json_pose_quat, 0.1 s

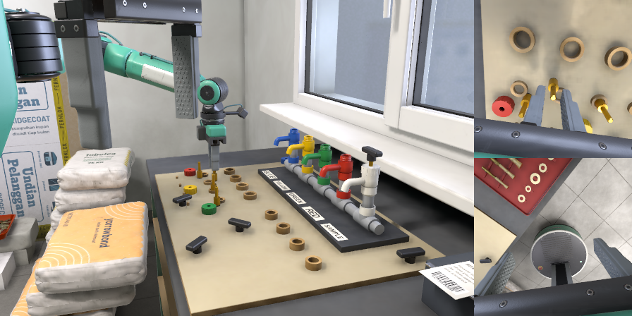R 558 -38 344, 0 0 -100, 0 -100 0, 110. L 238 669 61, -1 -1 -100, 65 -76 0, 22. Base. Camera 760 -305 403, -40 87 -28, 91 41 -2
{"right": {"position": [0.558, -0.038, 0.344], "rotation": [0.001, 1.000, 0.000, -0.001], "gripper": 0.110}, "left": {"position": [0.238, 0.669, 0.061], "rotation": [0.001, 0.939, 0.344, -0.008], "gripper": 0.022}, "base": [0.000, 0.000, 0.000]}

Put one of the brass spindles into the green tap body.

{"right": {"position": [0.557, -0.038, 0.344]}, "left": {"position": [0.238, 0.669, 0.053], "rotation": [0.001, 0.939, 0.345, -0.005]}}
